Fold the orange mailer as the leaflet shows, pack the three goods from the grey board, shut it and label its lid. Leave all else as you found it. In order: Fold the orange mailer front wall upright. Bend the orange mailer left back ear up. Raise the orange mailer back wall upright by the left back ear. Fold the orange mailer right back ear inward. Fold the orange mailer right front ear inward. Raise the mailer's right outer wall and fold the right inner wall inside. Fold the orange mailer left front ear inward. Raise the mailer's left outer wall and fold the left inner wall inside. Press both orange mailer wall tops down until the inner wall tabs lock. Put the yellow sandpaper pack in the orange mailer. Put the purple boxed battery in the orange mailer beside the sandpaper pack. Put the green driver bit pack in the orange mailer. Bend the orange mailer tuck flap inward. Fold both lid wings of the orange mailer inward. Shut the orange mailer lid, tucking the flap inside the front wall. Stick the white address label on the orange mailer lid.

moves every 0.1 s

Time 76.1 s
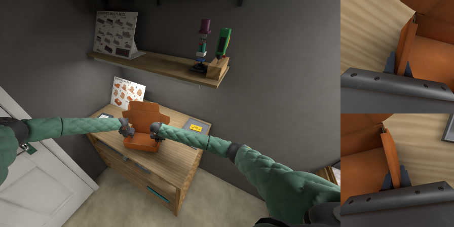C541 R480708407504596526599500484016e590643337 L419709418504597524599500484014e354584322

hold
hold
hold
hold
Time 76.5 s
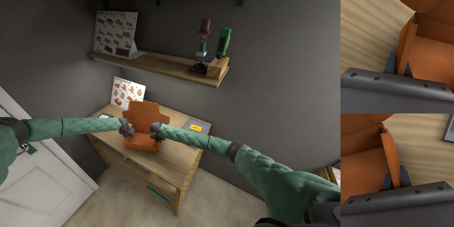C541 R480708407504596526599500484016e590643337 L419709418504597524599500484014e354584322

R504506498503501500500
R505504497503501500492
R505503497503500500491
hold
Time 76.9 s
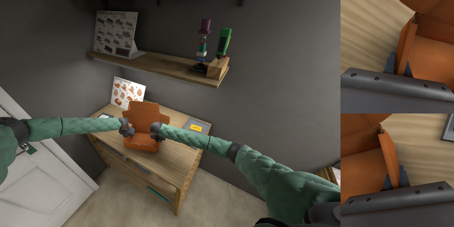C541 R480708407504597526599500483012e591643337 L419709417504597524599500484014e354584322

R503504498
R503505498
R503509498
R503513498503500500497
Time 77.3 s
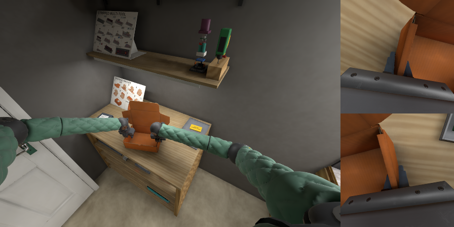C541 R481708406504596526599500483009e591643336 L419709417504597524599500484014e353584322

R503517498503500500504
R503520498
R503522498
R503524499
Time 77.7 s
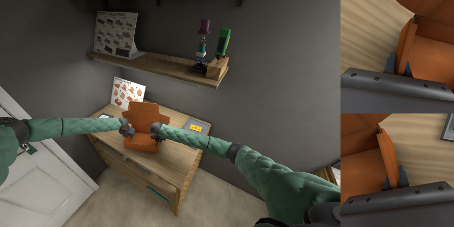C541 R480709407504597526599500483010e590644337 L419709418504597524599500484014e354585323

R503525499
hold
R503524499504500499500
hold
